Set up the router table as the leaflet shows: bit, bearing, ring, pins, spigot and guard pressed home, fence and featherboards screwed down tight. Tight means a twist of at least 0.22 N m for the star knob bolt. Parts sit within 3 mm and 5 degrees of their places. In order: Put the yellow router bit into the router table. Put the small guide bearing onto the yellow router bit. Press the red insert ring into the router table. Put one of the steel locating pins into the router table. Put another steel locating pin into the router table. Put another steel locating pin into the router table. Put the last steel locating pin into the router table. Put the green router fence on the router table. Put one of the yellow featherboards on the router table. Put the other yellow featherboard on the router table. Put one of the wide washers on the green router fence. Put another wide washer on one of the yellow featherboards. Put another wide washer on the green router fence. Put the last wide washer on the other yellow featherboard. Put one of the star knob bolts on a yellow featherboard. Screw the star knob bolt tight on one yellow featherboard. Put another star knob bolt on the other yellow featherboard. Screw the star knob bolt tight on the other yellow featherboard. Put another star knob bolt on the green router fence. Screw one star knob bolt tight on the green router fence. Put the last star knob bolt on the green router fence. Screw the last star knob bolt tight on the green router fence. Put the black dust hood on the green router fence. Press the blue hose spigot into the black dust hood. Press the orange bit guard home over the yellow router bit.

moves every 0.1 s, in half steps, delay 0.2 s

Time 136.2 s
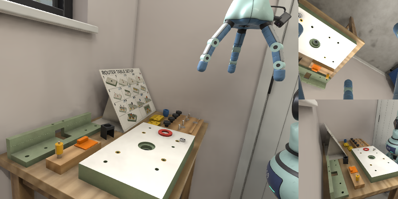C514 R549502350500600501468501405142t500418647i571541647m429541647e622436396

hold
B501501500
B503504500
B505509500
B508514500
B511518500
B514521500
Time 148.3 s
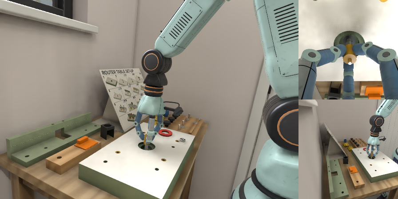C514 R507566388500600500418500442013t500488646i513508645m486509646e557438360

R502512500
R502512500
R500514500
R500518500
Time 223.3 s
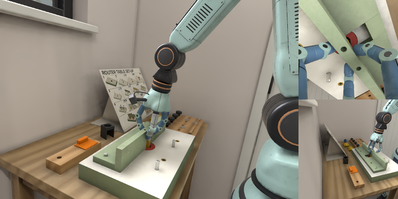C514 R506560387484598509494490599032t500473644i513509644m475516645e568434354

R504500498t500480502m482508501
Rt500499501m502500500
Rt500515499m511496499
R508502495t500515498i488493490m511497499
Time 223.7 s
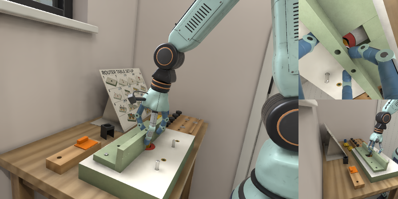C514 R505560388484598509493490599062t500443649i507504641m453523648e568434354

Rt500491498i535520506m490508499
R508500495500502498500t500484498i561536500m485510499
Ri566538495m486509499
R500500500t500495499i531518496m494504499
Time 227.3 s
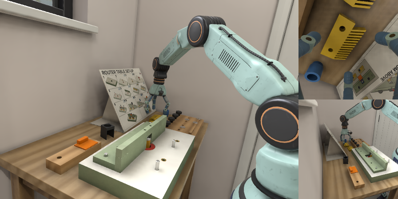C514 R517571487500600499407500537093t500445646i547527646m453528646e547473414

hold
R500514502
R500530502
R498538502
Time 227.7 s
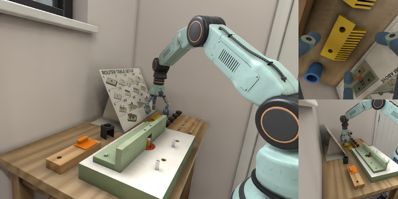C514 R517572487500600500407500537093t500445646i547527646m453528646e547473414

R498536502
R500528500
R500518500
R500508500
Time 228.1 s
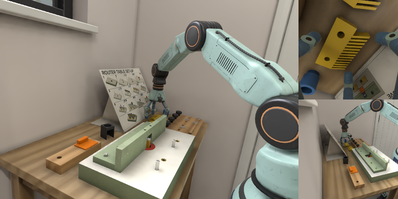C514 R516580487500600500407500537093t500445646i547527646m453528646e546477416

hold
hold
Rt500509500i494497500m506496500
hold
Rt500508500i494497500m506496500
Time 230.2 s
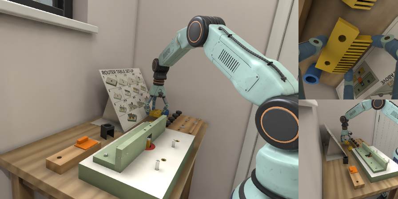C514 R516570486500600500407500537075t500456647i540525647m461524647e546474414

R497428440500502500500
R496448422
R497468410
R496484404
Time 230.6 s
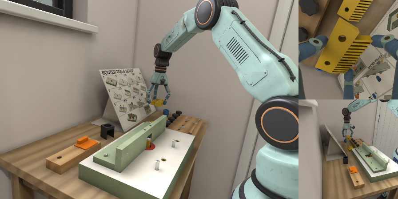C514 R516553475500600501408499538075t500456647i540525647m461524647e549461403

R496494402
R496496402498502498500
R496498402
R496498402
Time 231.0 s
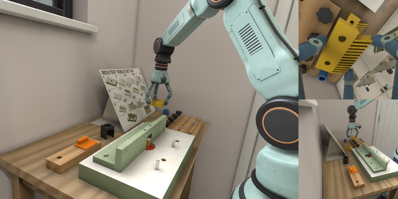C514 R515550454500600501408500538075t500456647i540525647m461524647e552449387

R494498402498500500500
R494498402
R496498402498502500500
R496498402
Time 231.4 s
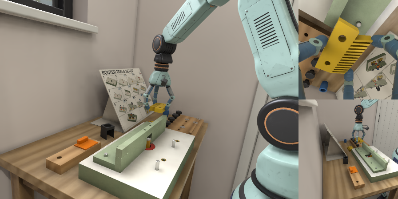C514 R514550432500600501408500539075t500456647i540525647m461524647e556441373

R496498404
R496498402
R496498402
R494496402496502500500
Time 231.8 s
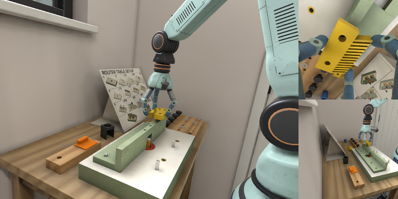C514 R513549410500600501408500540075t500456647i540525647m461524647e562437361

R494496402
R496500404
R496502402
R494510402
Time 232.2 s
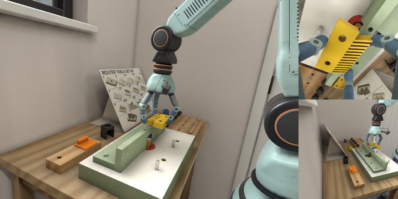C514 R512549389500600501409500541075t500456647i540525647m461524647e570434353

R495520408498502500500
R496536426
R496546450
R496542472
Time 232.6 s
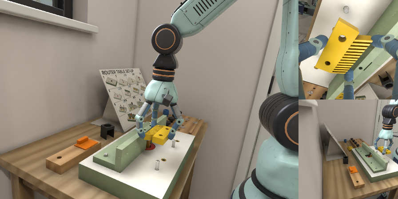C514 R511552368500600501409500541075t500456647i540525647m461524647e576433351

R497530490
R500516498
hold
hold
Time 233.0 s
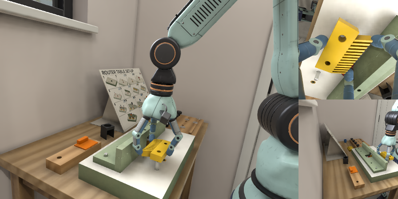C514 R511560363500600500409500541075t500456647i540525647m461524647e570434353

R500500500
hold
R500502500
R500506502500498502500
R500506502
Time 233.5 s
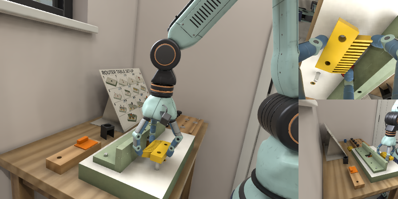C514 R511561363500600500409500541075t500456647i540525647m461524647e569434353

R502506500
hold
R500504500
R500504500
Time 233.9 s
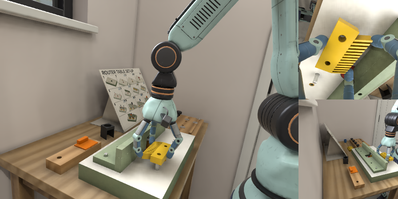C514 R511562363499600500409499541075t500456647i540525647m461524647e569434353

R500504500
R500504500
R500506500
R500508500
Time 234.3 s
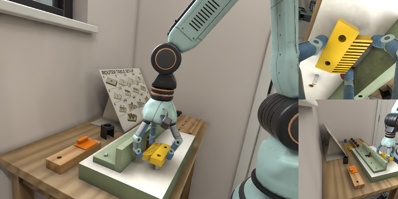C514 R511563363499600500409499541075t500456647i540525647m461524647e568434353

R500508500
R500508500
R500508500
R500510500
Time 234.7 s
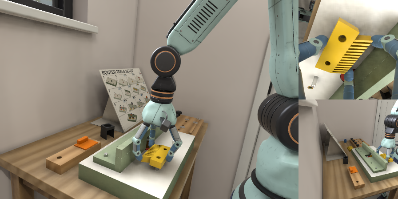C514 R511565363499600500409499541075t500456647i540525647m461524647e566435354

R500510500
R500508500
R500508500
R500510500
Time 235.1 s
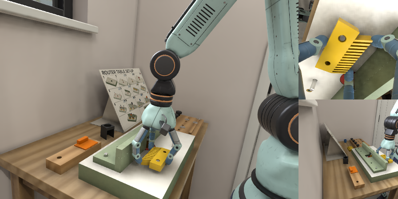C514 R511567363499600500409499541075t500456647i540525647m461524647e564435354

R500510500
R500508500
R500508500
hold
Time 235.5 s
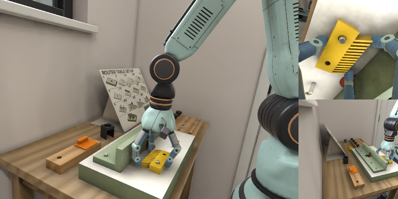C514 R511569363499600500409499541075t500456647i540525647m461524647e562436355

R500498500
hold
hold
hold
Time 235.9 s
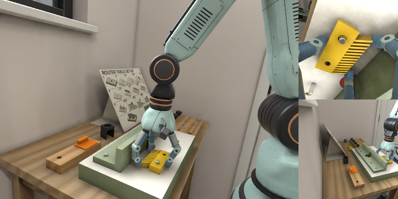C514 R511569363499600500409499541075t500457647i540525647m461524647e562436355

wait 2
Rt500491500i506504500m494504500
Rt500492500
Rt500491500i506503500
Rt500491500i507503500m494503500
Rt500491500i507502500m493503500
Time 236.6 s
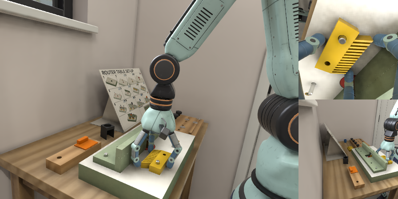C514 R511569363499600500409499541086t500450647i544528647m456527647e562436355

Rt500491499i507502499m493502499
Rt500491499i507503499m493503499
Rt500491498m494503499
Rt500491499i504502500
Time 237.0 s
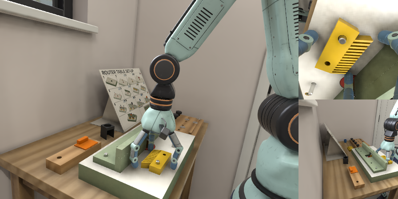C514 R511569363499600500409499541103t500439646i551530647m449530647e562436355

Rt500491498m497502500
Rt500491498i502501500m498501500
Rt500492497i502501500m498501500
Rt500492497i502501500m498501500
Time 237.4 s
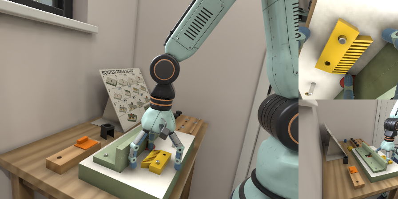C514 R511569363499600500409499541118t500428645i556532646m444533646e562436355

R500496500t500492497i502501500
R500486500t500493497i502501500m498501500
R500464502t500494498
R503444508i502501500m498501500
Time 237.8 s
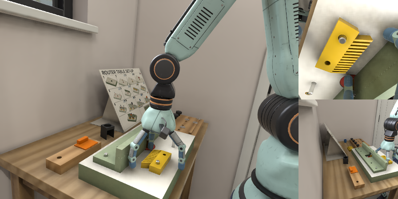C514 R511568363499600500409499541128t500418641i558534646m442534646e562436354

R504426526t500497499
R504422548t500497499
R508442574500500498500t500497499
R509468594500500496500
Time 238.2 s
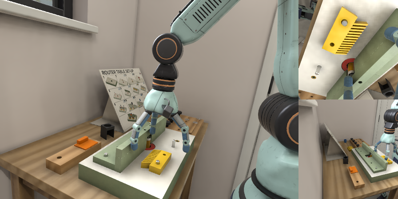C514 R512555367499600500409499541134t500413639i560534646m441534646e573433352

R508492602500500496500t500498499
R510508606500500496500t500498499
R513514607502500494500t500498499
R511516608502498494500t500498499
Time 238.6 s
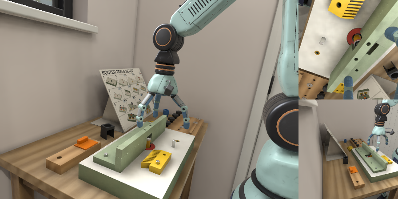C514 R514549387500600498409501541136t500410638i560535646m441535646e573433351

R511516608t500498499
R510516606502500496500t500498499
R512516605502500494500t500498499
R512516605500500494500t500498499
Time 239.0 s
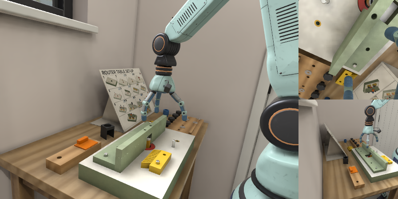C514 R516552410503600497408504540138t500407637i560535646m441535646e563436360

R510518606500500496500t500497499
R510520606502500496500t500497499
R512524603502500496500t500497499
R512534599t500497499
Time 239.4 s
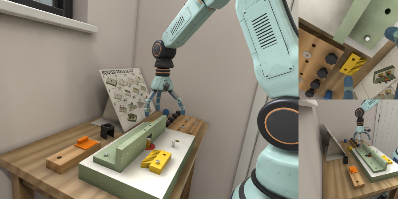C514 R519555433507600496409508540139t500405636i560535646m441535646e555442374

R509546584502500498500
R507556564t500498499
R505550536502500498500t500498499
R501538514
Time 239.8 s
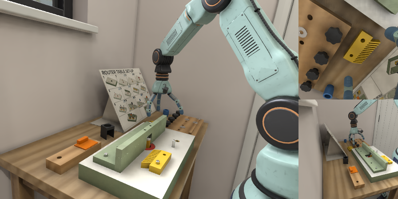C514 R521563453509599495409510540142t500401635i560535646m441535646e549451389

R500520504t500498499
Rt500498499
Rt500498499
Rt500498499
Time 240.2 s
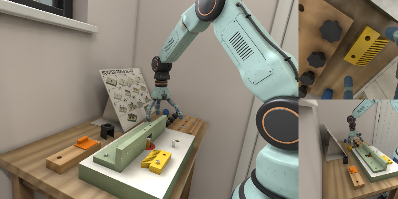C514 R522569456510599496409511540142t500399633i560535646m441535646e547456395

R498504500t500492494
R498516500
R500532500t500493495
R500542500500502500500
R498544502
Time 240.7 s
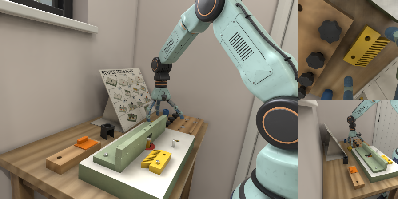C514 R521571456510599496409510540142t500392628i560535646m441535646e547457396

R500534500
R500520500
R500508500
hold
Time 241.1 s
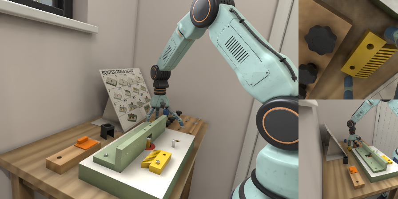C514 R521579456510599496409510541142t500388626i560535646m441535646e545461399

hold
Ri491495500m509494500
Ri483490502m517490502
Ri483490501m517490501
Ri483490500m517491500
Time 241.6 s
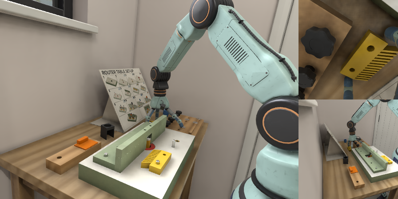C514 R521580456509599496409510541142t500388626i558534646m442534646e544461400

Ri481493500m519493500
Ri482496500m518495500
Rm518497500
Ri482498500
